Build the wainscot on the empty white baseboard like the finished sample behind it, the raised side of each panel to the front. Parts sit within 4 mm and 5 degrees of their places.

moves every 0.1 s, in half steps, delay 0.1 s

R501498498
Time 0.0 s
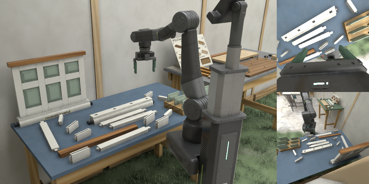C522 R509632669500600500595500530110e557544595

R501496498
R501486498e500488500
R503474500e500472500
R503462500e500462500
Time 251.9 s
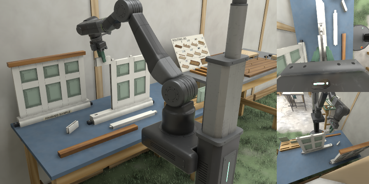C522 R446612657520597517563501422020e488529577

R502578499
R502592499
R502600499
R502604499
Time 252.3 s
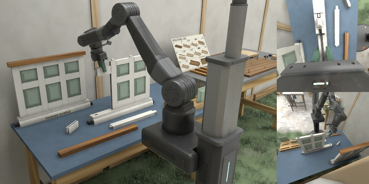C522 R446629657520597517563500422020e485534580

R502604499
R502604499
R502604499
R502602499
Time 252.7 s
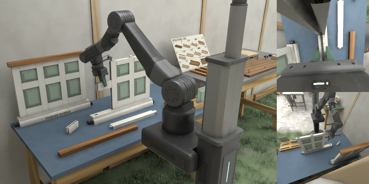C522 R446652657520597517562500422020e479544585

R502600499
R502592499
R502580499
R502564499
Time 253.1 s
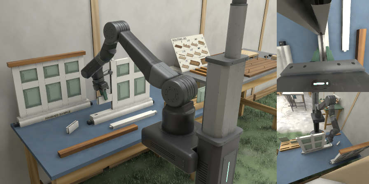C522 R446675657520597517563500422020e473556591

R504548499
R506532501
R503518501
R503512501
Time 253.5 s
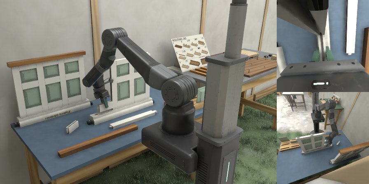C522 R446686657520597517563501422020e470564593

R503510501
R503506501
R503504501
hold
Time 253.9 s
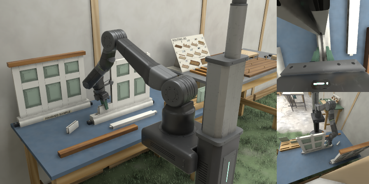C522 R446689657520597517563501422020e470566594

hold
R503502501500500500515
hold
hold
hold
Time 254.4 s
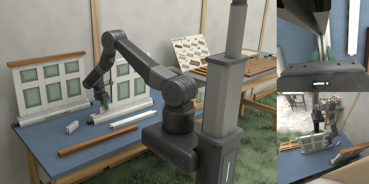C522 R446689658520597517562500422035e470566594

hold
hold
R501490497
R502476499
R503458498
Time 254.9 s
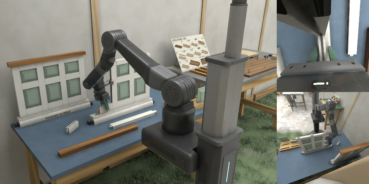C522 R446689658520597517562501422035e470566594

R507440493
R519436478500500500497
R536446457
R550460438
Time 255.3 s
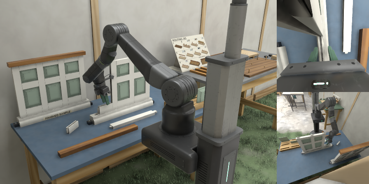C522 R448678655520597517563501422035e473556591

R560472424
R570480424
R583484437
R595488458
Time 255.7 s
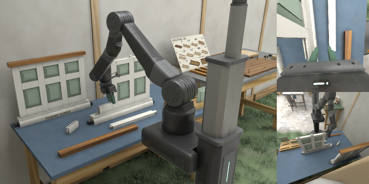C522 R461671640520597517563501422032e479541583

R603488484
R607488505
R606490518
R604490526
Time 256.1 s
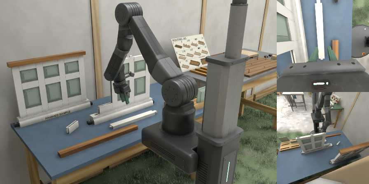C522 R483669636520597517563501422032e490533584

R602490533
R601490538
R599490539
R598490542
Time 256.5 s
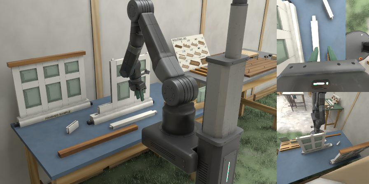C522 R505667643519597516563501422032e504530590

R596490546
R596490549
R595492547
R593492548
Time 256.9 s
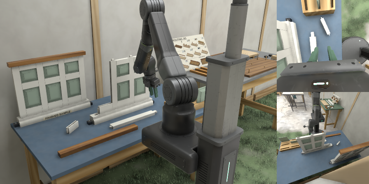C522 R527665653519597516563501422032e517529597

R594492550
R592492551
R592492551
R592490551
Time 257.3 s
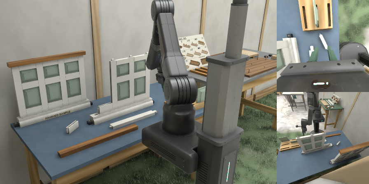C522 R548664665519597516563501422032e530532603

R592492551
R591492552
R591492552
R592492551500502500500
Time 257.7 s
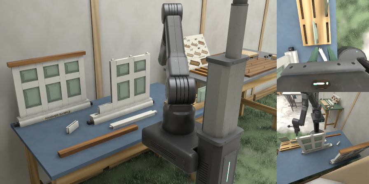C522 R568662677520597516563501422032e542537608

R592494551
R591494552
R591496552
R590498551
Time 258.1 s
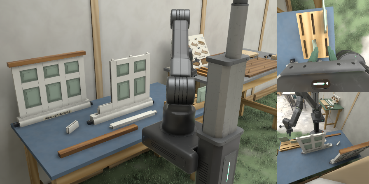C522 R589661689519597516562500421032e553544614

R587498547
R576500541
R560504532
R542506523
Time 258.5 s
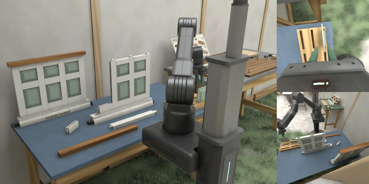C522 R608661700519597516562500421032e564555619

R527508515
R514506507
hold
hold
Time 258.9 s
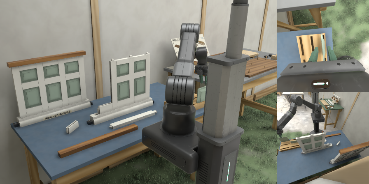C522 R614664704520597516562500421032e568562621

hold
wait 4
R498496497
hold
R499498498
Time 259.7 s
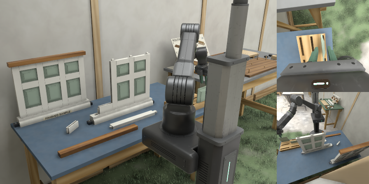C522 R614663704520597516562500421032e567562621

hold
R501500497
R501510497
R499524496
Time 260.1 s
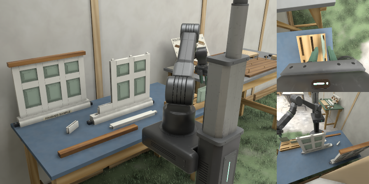C522 R614664704520597516562500421032e567562621

R499544498
R499556498
R499558496
R499550496
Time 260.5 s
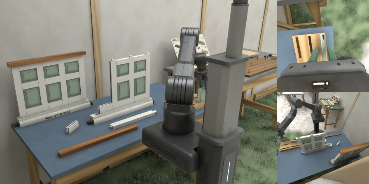C522 R614674704520597516562500421032e568568624

R501536497
R501522497
R501508497
hold
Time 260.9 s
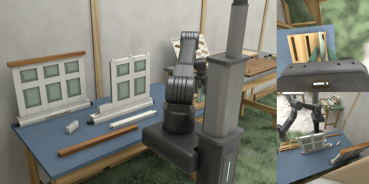C522 R614682704520597516562500421032e569573626

hold
R499498498500500500468
hold
hold
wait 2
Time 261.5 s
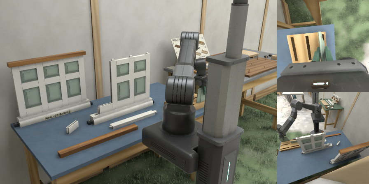C522 R614682704520597516562500421013e569573626

hold
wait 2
R501484497
R501470497
R501462497
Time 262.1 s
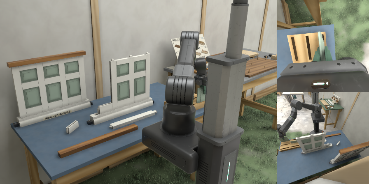C522 R614680704520597516562500421013e569573625

R499460498
R496452498
R491444494
R470434484
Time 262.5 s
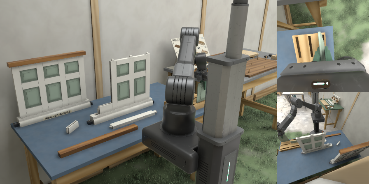C522 R614671704520597516562500421013e568567624

R448430473
R429428466
R421434462
R414440459
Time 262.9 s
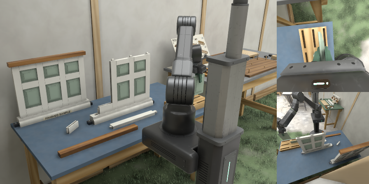C522 R601657698520597516562501422013e561552617

R412442458
R412444458
R412446458
R410448457
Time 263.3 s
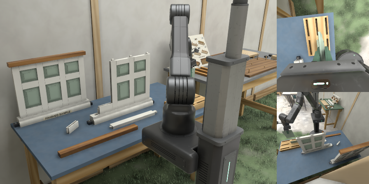C522 R582644689520597516562500421013e550537608

R410448457
R410450457
R409450458
R408450456
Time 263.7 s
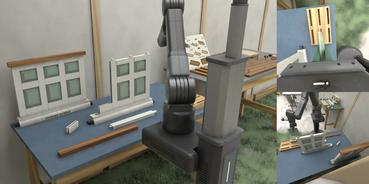C522 R562634680520597516562500421013e540526597

R408452456
R408452456
R408454456
R409454455
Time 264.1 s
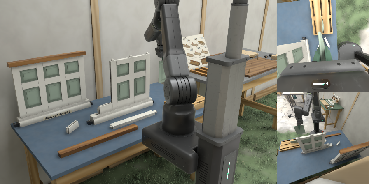C522 R542623671520597516562500421013e532517585

R408452456
R408454456
R407454459
R407454459
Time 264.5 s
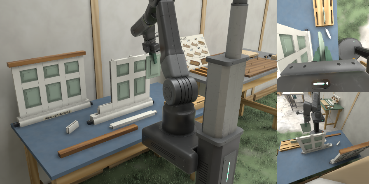C522 R521614662520597516562500421013e525512575

R407454459
R405454460
R405454463
R405454463
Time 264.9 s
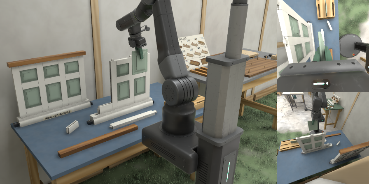C522 R500604653520597516562500421013e519510566

R406456464
R406456467500498500500
R405456470
R406458474
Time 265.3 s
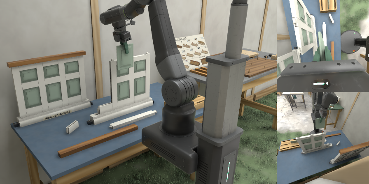C522 R479594646520597516562500422013e513510562

R411462483
R425470493
R441478501
R461488507
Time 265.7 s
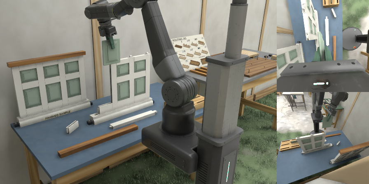C522 R460587643520597516562500422013e505513562

R478494510
R490496507
hold
R503498498
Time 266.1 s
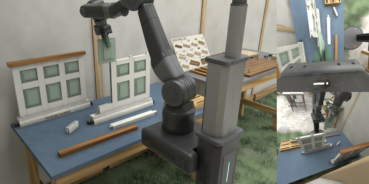C522 R455586645520597516563500422013e500516564

hold
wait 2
R504498499
R504500499
hold
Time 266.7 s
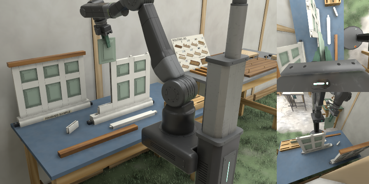C522 R455586645520597516563500422013e500515564

R502498499
hold
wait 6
R493498512
R484498523
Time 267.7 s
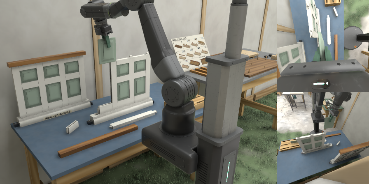C522 R456586645520597516563500422013e500515564

R475500534
R471500536
R475500531
R481500525
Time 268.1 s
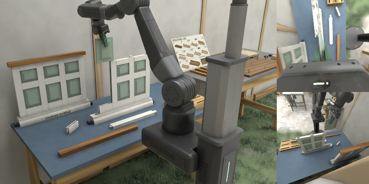C522 R450586652520597516562500422013e495521570

R488498515
R494500506
R498502501
R502508499
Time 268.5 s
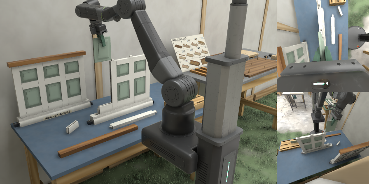C522 R447587656520597516562500422013e492525574

R502510499
R502510499
R502514499
R503520498
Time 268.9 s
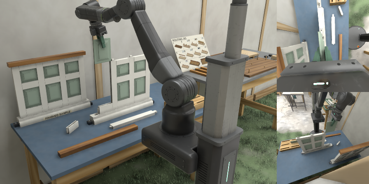C522 R447589657520597516563500422013e491525574

R503532498
R502546499
R502566499
R502580499
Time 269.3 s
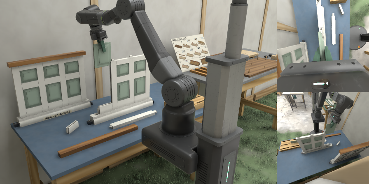C522 R447596657520597516562500422013e491526574

R502592499
R502600499
R502606499
R503606498
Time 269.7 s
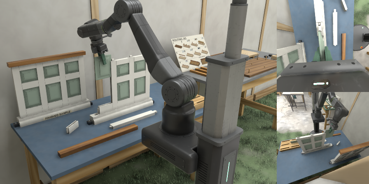C522 R447617657520597516562500422013e488530577

R503606498
R502602499
R502594499
R502582499
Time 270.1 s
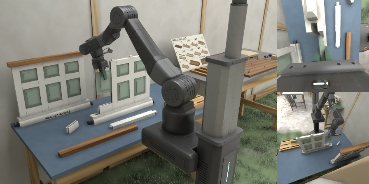C522 R447641657520597516562500422013e482538583

R502564499
R504548499
R504532499
R503518501
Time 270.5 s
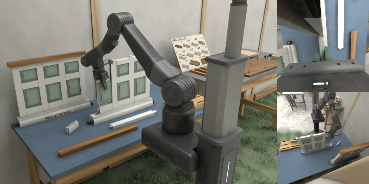C522 R447656657520597516562500422013e478545586

R502512499
R502508499
R502506499
R502504499
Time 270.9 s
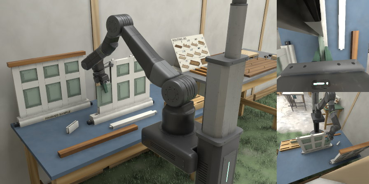C522 R447660657520597516563500422013e477547587

hold
hold
R502504499500500500515
hold
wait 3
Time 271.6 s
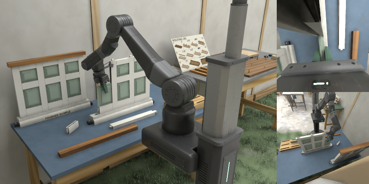C522 R447660657520597516563500422013e477547588

hold
hold
hold
R502488499
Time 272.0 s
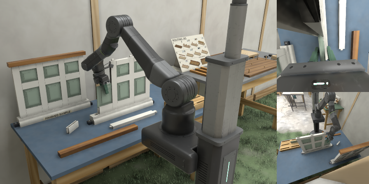C522 R447661657520597516563500422028e477548588

R502476499
R502458499
R502440499
R499432496
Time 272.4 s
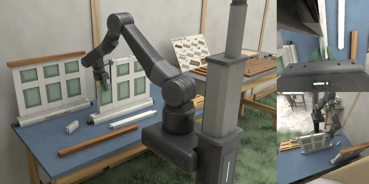C522 R447655657520597516563500422028e479545586

R496434493
R482448483500496500500
R463468470500492500500
R445490458500490500507
